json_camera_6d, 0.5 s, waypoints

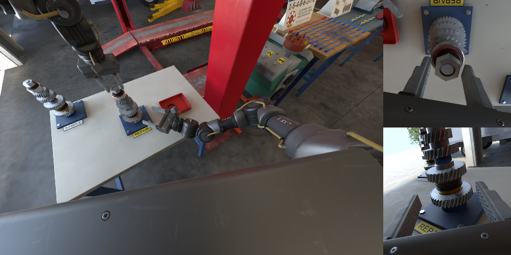R -204 -60 626, -94 -31 15, 34 -81 47, 79. L -316 -165 524, 0 50 86, -95 28 -16, 44. Base. Camera 612, 0 -50 -86
{"right": {"position": [-0.204, -0.060, 0.626], "rotation": [0.023, -0.495, -0.869, 0.340, -0.813, 0.472], "gripper": 0.079}, "left": {"position": [-0.316, -0.165, 0.524], "rotation": [0.320, 0.819, -0.477, -0.947, 0.275, -0.164], "gripper": 0.044}, "base": [0.000, 0.000, 0.000]}

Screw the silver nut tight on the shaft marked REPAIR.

{"right": {"position": [-0.204, -0.060, 0.626], "rotation": [0.024, -0.495, -0.869, 0.340, -0.813, 0.472], "gripper": 0.079}, "left": {"position": [-0.315, -0.165, 0.523], "rotation": [0.323, 0.818, -0.477, -0.946, 0.277, -0.166], "gripper": 0.000}, "base": [0.000, 0.000, 0.000]}
